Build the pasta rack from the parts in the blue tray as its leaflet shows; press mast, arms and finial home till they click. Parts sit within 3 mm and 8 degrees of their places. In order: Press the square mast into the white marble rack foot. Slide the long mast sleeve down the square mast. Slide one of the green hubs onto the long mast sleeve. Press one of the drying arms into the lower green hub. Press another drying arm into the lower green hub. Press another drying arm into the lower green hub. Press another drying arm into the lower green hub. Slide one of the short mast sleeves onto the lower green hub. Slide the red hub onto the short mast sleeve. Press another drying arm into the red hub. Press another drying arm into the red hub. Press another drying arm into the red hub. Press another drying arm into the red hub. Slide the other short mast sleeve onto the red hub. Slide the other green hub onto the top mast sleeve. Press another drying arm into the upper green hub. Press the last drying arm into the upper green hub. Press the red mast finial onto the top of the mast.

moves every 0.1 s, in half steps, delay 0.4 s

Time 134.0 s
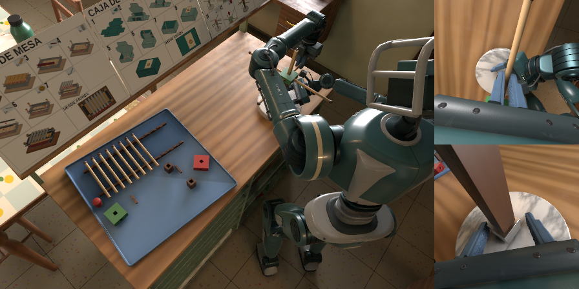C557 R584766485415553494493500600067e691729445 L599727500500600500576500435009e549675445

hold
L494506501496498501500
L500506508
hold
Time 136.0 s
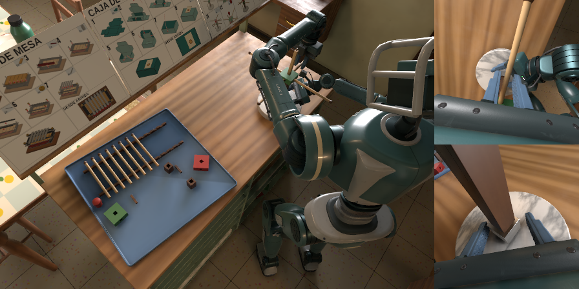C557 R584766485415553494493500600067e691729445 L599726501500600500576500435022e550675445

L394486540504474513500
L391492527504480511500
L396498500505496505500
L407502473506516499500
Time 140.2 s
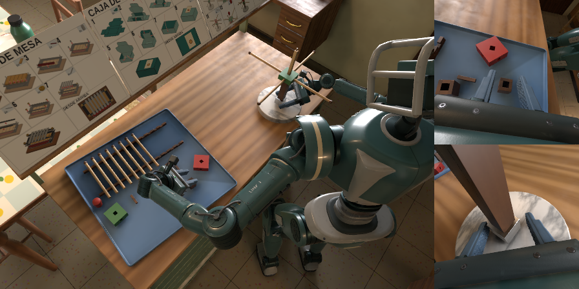C557 R585766485415553494493500600067e691729445 L493757382555567550567500426040e518689316

L502516502
L504530503500498500500
L504542503
L502544502e499524506
L500542502e499522506
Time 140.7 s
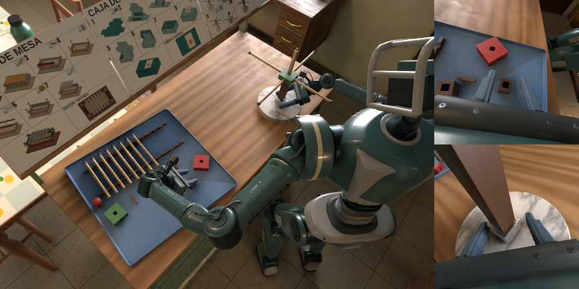C557 R585766485415553494493500600067e691729445 L493757382555567550567500426040e518689316

L500534502e496518507
L499520504
hold
hold
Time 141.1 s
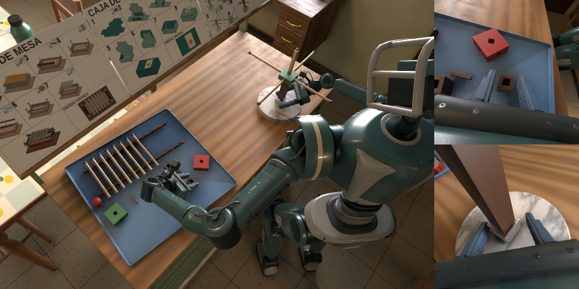C557 R585766485415553494493500600067e691729445 L494765382555567551568500426040e517692317

L498502502498500500460
hold
hold
hold
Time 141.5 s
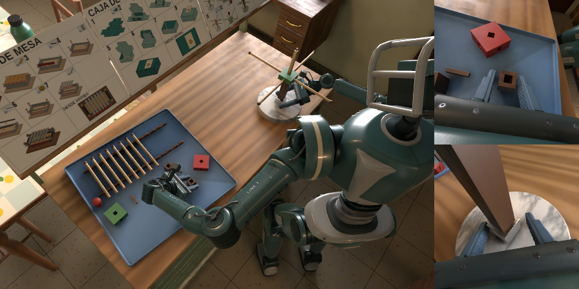C557 R585766485415553494493500600067e691729445 L495768382555567550568500426040e517695318

hold
hold
hold
hold
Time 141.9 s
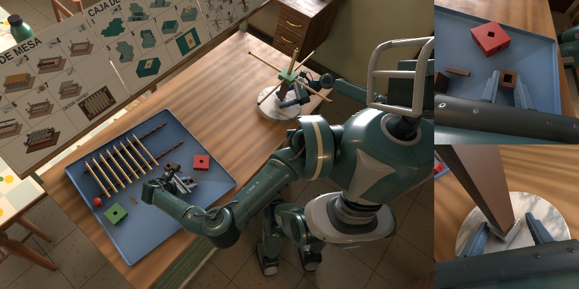C557 R585766485415553494493500600067e691729445 L494768382555567550568500426026e517694318

L499484504
L501464504
L504436509
L513418519500502498500
L533414539500508498500
L555424562500512500500e501472496
L571436582498514500500e490482508
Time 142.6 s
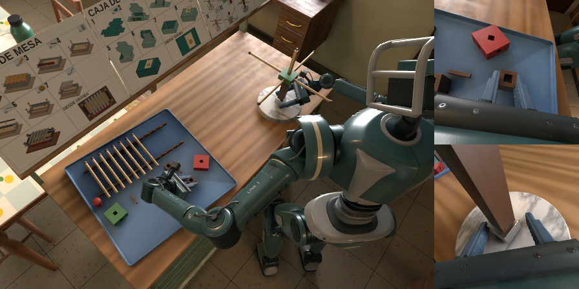C557 R584766485415553494493500600067e691729445 L494765382555567550568500426025e517692317

L580446589498516500500e480486518
L581450594498518500500e469492531
L582452592500516500500e464492540
L580448591500514498500e460494547
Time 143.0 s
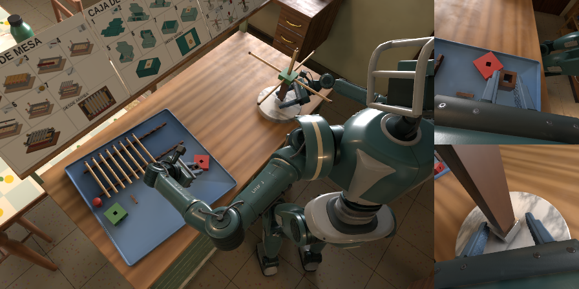C557 R584766485415553494493500600067e691729445 L501748389556567548564500423025e519685314

L582448590500512498500e456494555
L582446592500510498500e455496562
L582446590500508498500e455500571
L582444590e457504581
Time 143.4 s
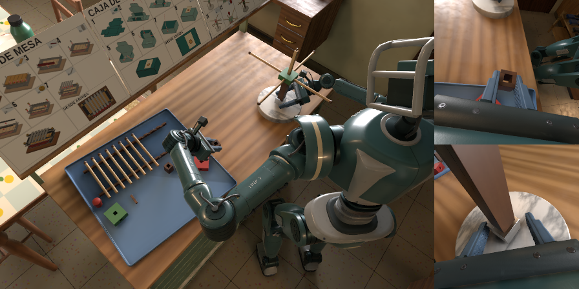C557 R585766485415553494493500600067e691729445 L515738405561568540556499417025e513682320

L580444589501502496500
L580442589501498496500
L578440591501496496500
L578438591503492496500
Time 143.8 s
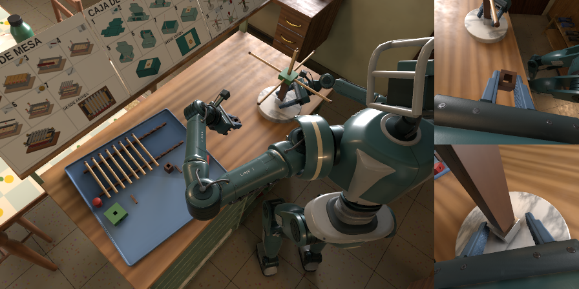C557 R585766485415553494493500600067e691729445 L535725425565568535548499412025e504681333

L575438593502488498500
L573436592500484500500
L571434594500480500500
L569434593500476500500
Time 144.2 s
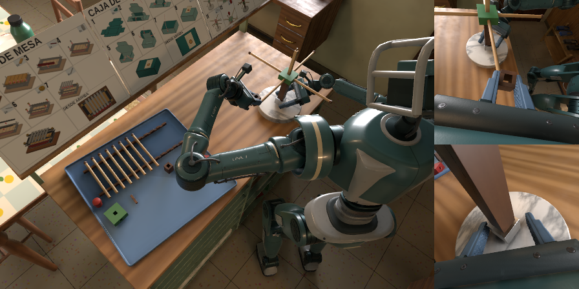C557 R584766485415553494493500600067e691729445 L552712443566567535548499412025e496681353

L567434593500474500500e525462619
L564436590500474502500
L557442585500474502500
L545460570500478502500
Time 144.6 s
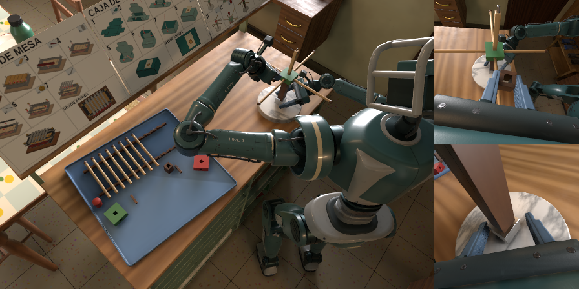C557 R584766485415553494493500600067e691729445 L568698461562566542557499418025e495679378

L534480556500484500500
L518508534500490500500
L506526520
L498524510
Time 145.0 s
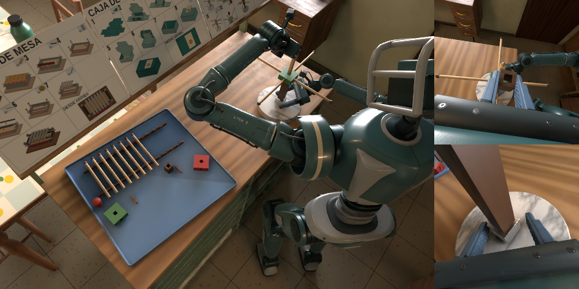C557 R584766485415553494493500600067e691729445 L580686477555567551568500427025e501671401

L497512505
hold
hold
hold
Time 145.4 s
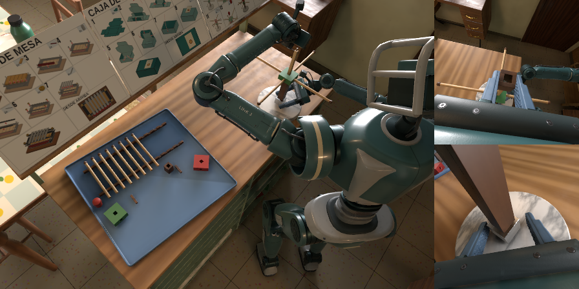C557 R585766485415553494493500600067e691729445 L587684486549567556576500435025e506668409

hold
hold
L496506507
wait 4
L499506504
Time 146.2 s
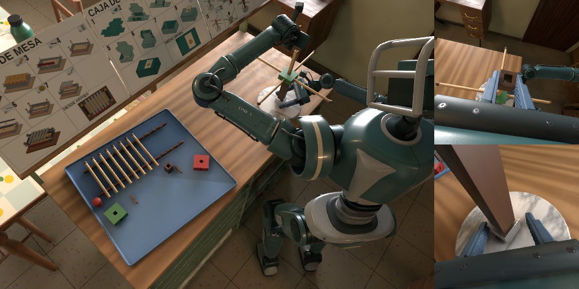C557 R585766485415553494493500600067e691729445 L587685486549567556576500434025e506669409

L499510504
L499514504
L497514504498498500500
L497514504
L497514505
L499516506
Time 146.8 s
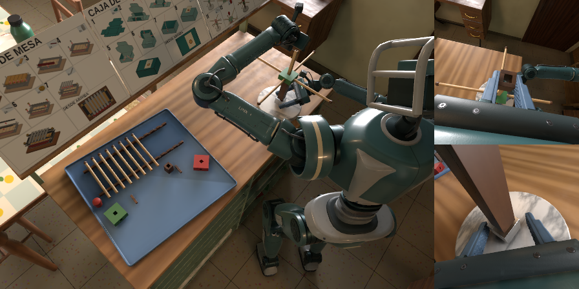C557 R585766485415553494493500600067e691729445 L587686486549567556576500434025e505669409

L499516506
L499514506
L497514505
L497514505
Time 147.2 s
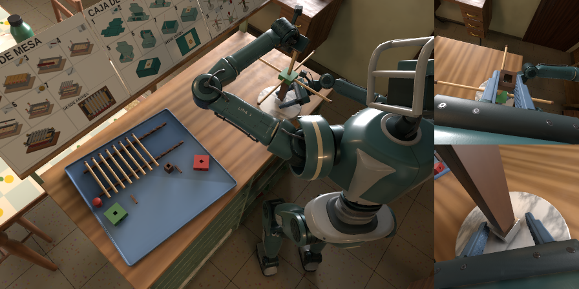C557 R585766485415553494493500600067e691729445 L587688486548567556576500435025e505670409

L497514505
hold
L499506504
hold
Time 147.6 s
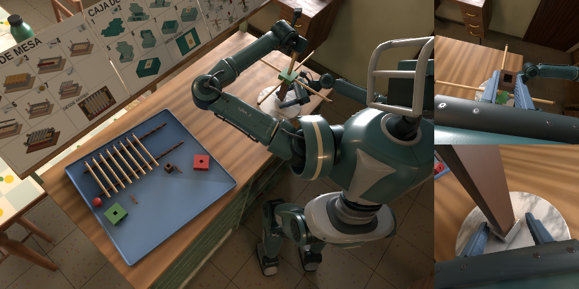C557 R585766485415553494493500600067e691729445 L587690486548567556576500435025e505670409

hold
L499520506
L499538506
L497564505e493518493
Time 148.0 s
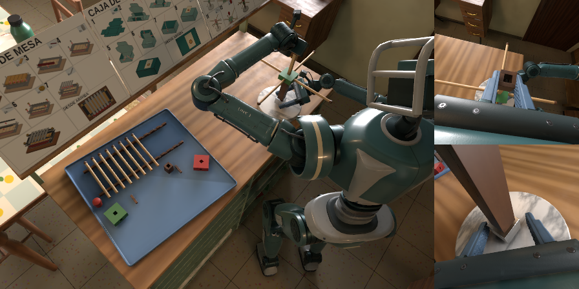C557 R585766485415553494493500600067e691729445 L587692486548567556576500435025e505671408

L497582504500500498500e495522493
L499590504
L499588504
L499572504
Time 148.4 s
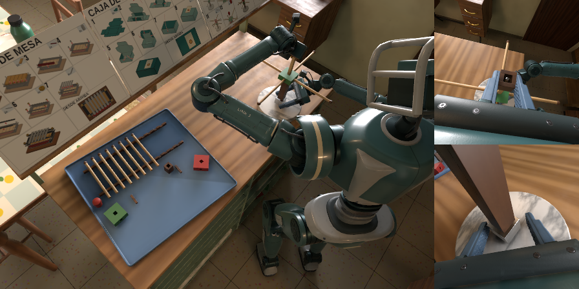C557 R584766485415553494493500600067e691729445 L587696486548567556576500435025e505672408

L499552504
L499532504
L499522506
L499512504
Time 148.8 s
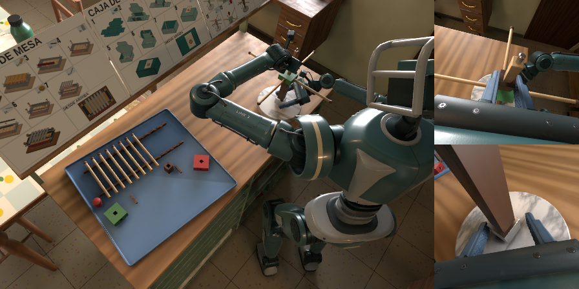C557 R585766485415553494493500600067e691729445 L587714486548567557576500435025e503678407

hold
hold
L499504506498502500513
hold
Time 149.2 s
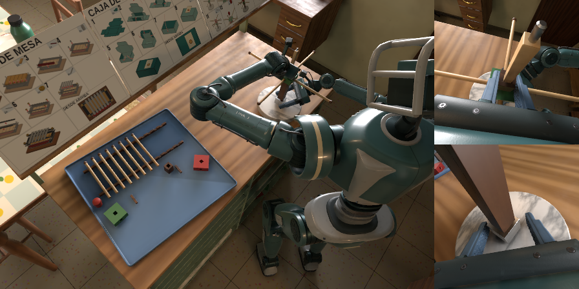C557 R585766485415553494493500600067e691729445 L587719486549567557576500435025e503681407

L499502506500500500500
L497502504
hold
hold
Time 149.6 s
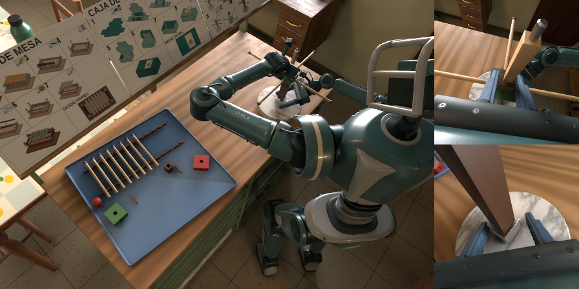C557 R585766485415553494493500600067e691729445 L587719486549567556576500434033e503681407

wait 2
L491492496
L480480486
L465468469500504500500
L451464451498508500534
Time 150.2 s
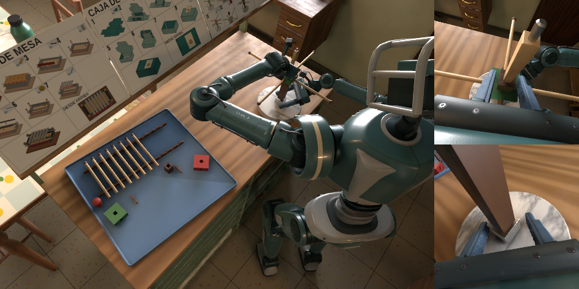C557 R585766485415553494493500600067e691729445 L587719486549567557576500435038e503681407

L433478436498518500500
L423498424498528500500
L417514416498536500500
L414520411498540500500
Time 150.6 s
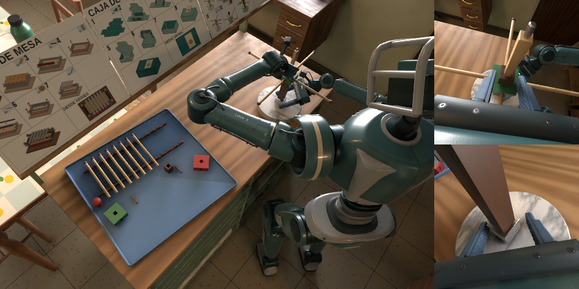C557 R585766485415553494493500600067e691729445 L583715482549567556575500434038e501680402

L412526411498540502500
L412530411498538502500
L411538413498534502500
L411546413495530503500e511504425
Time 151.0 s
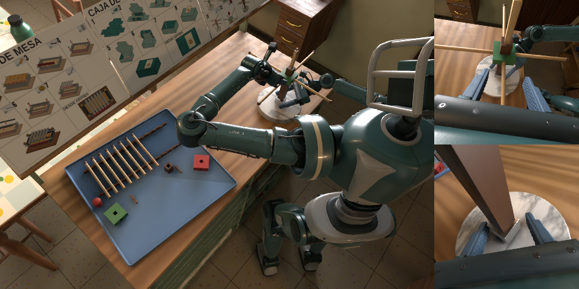C557 R584766485415553494493500600067e691729445 L571712468556567549565500424062e495680380

Re498508500 L411554417495526505500e513506433
L412560419495522507500e514502442
L409562423496520509500e512498451
L409566425496522511500
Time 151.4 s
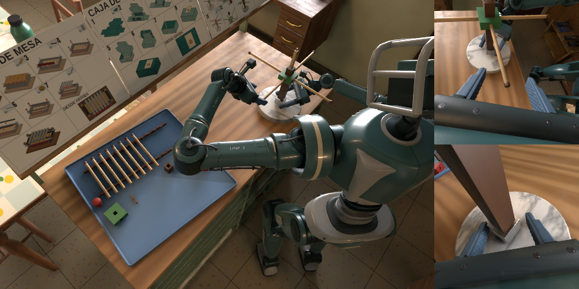C557 R585766485415553494493500600067e691729445 L551718447567568530541500409072e495680359

L406566428496524511500
L404568430495524513500
L402568431497524514500
L405568436499524514500
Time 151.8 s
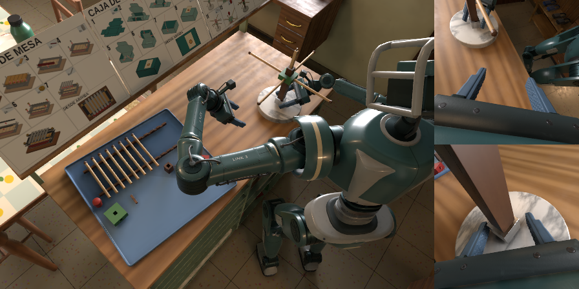C557 R585765485415553494493500600067e691729445 L533729429568572518525500403072e498681346

L419568447500522512500e497504504
L440568464498516510500
L465560481498510508500
L485548493
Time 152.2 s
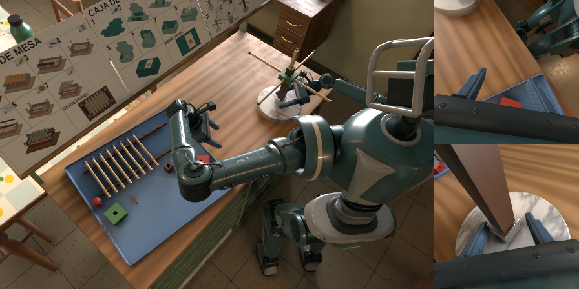C557 R585765485415553494493500600067e691729445 L514742414563577506509500400072e500680342

L494528501
hold
hold
hold
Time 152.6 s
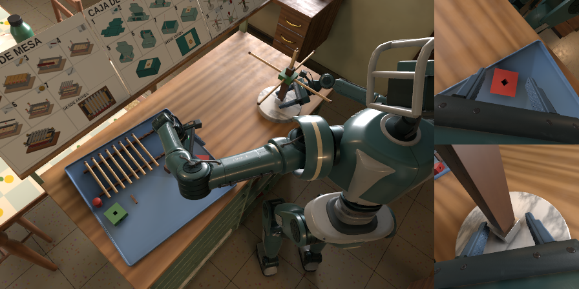C557 R584765485415553494493500600067e691729445 L502754404558581498497500400072e499680344

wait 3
L500502502
hold
L499502504
hold
L499504504
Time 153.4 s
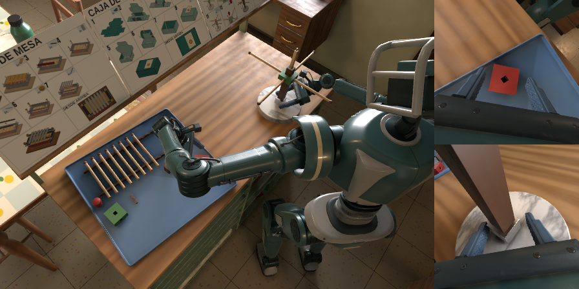C557 R585765485415553494493500600067e691729445 L501758404557582498497500400072e499680345

L499516504
L501530504
L501540504
L502542502
L500540502
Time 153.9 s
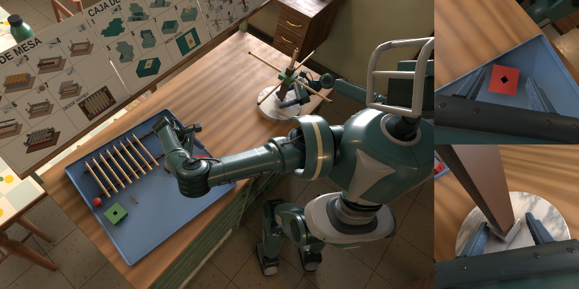C557 R585765485415553494493500600067e691729445 L501758404557582498497500400072e499680345

L498534502
L499520504
hold
hold
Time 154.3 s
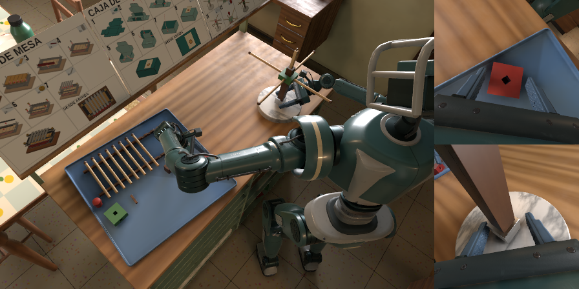C557 R585765485415553494493500600067e691729445 L502765404557582498497500400072e498681349

L497502504498498500460
L497502504498498500460
L499502504500500500460
L500502502
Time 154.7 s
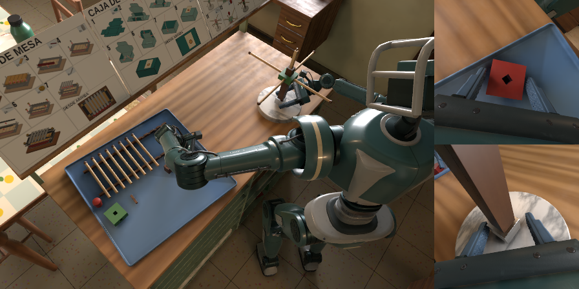C557 R585765485415553494493500600067e691729445 L502769404557582498497500400072e497681351

L498502502500500500460
L497504504498500500460
L499504504498500500490
L499504504500500500490
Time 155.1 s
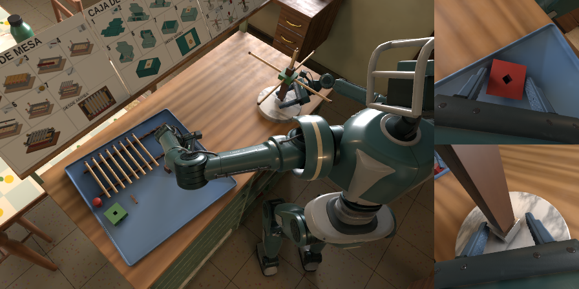C557 R585765485415553494493500600067e691729445 L502769404557582499497500400065e497681351

L499504504500500500490
hold
hold
hold
hold
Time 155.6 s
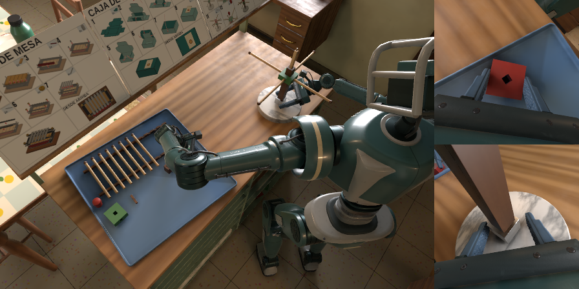C557 R585765485415553494493500600067e691729445 L502768404557582498497500400057e497681351

L499488504
L499468504
L503438507e509496467
L509416514500502500500e513498466
L524404533500504502500e509500477
L541406551499508506500
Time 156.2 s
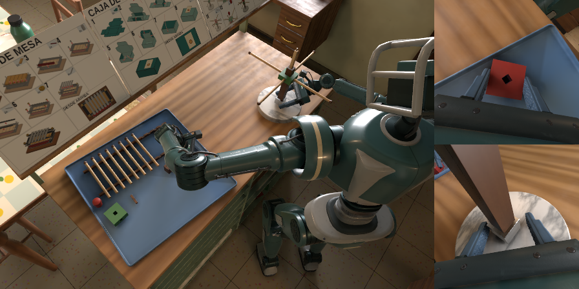C557 R584765485415553494493500600067e691729445 L502767404557582498497500400057e497681350

L556412566498510508500
L565420574501508506500
L568426577501506506500
L570428577501502504500
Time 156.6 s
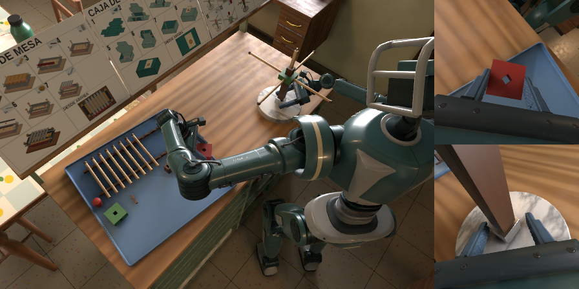C557 R585766485415553494493500600067e691729445 L505749408556583498496500400057e499680344

L572428580502494502500
L574428580502486500500
L576428580501478496500
L576428578501472494500
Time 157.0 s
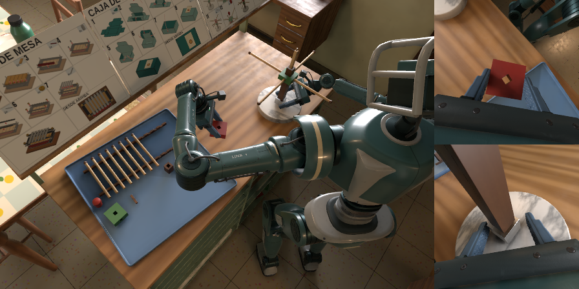C557 R584766485415553494493500600067e691729445 L519732422550586495490500400057e497680350

L576428580502468492500
L576430580502466490500
L577430583502466490500
L577432583504470493500e511478580
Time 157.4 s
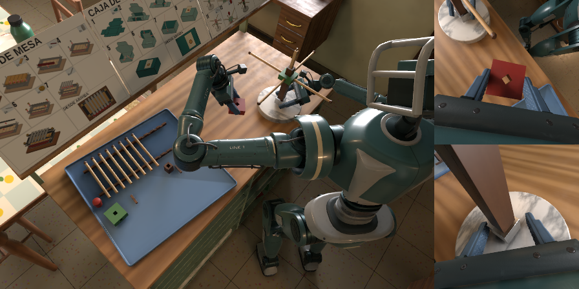C557 R585766485415553494493500600067e691729445 L534717438551586502502501400057e495680364

L580436581501480494500
L582440580501490496500
L586446580501504496500
L586452578498516498500
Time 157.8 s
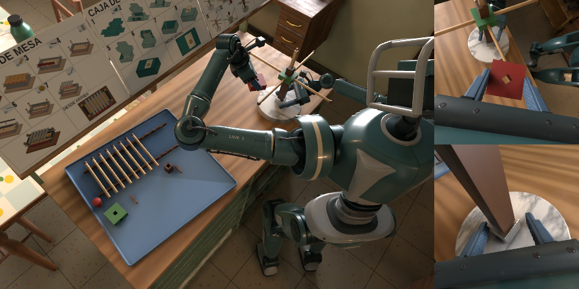C557 R584766485415553494493500600067e691729445 L549703452553584514522502403057e495679378

L585458576498524500500e564464611
L580464571498526500500
L564478558498524500500
L547496542498518500500
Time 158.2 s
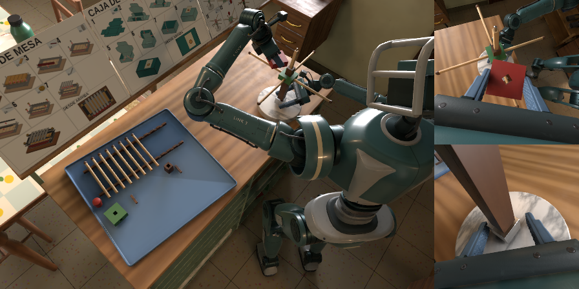C557 R584766485415553494493500600067e691729445 L568689470555582518528502404057e500673399

L523516527500510500500
L509528516500504500500
L500524508
L499512506
